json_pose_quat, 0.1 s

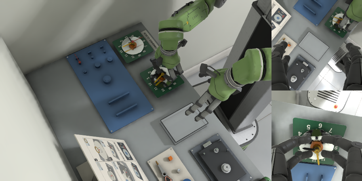R 349 -46 49, -3 0 -100, -33 94 1, 19, tips 19 -18 130, 18 17 130, -18 17 130, -18 -17 130. L 346 164 212, 31 -28 -91, -71 -70 -2, 126, tips 18 74 147, 18 -74 147, -18 -74 147, -18 74 147. Base. Camera 718 499 1054, -20 -45 -87, -92 39 1
{"right": {"position": [0.349, -0.046, 0.049], "rotation": [0.016, 0.167, -0.986, -0.001], "gripper": 0.019, "thumb": [0.019, -0.018, 0.130], "index": [0.018, 0.017, 0.130], "middle": [-0.018, 0.017, 0.130], "ring": [-0.018, -0.017, 0.130]}, "left": {"position": [0.346, 0.164, 0.212], "rotation": [0.074, 0.901, -0.377, 0.201], "gripper": 0.126, "thumb": [0.018, 0.074, 0.147], "index": [0.018, -0.074, 0.147], "middle": [-0.018, -0.074, 0.147], "ring": [-0.018, 0.074, 0.147]}, "base": [0.000, 0.000, 0.000]}

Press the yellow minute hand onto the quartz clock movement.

{"right": {"position": [0.350, -0.047, 0.049], "rotation": [0.002, 0.197, -0.980, 0.000], "thumb": [0.019, -0.017, 0.130]}}
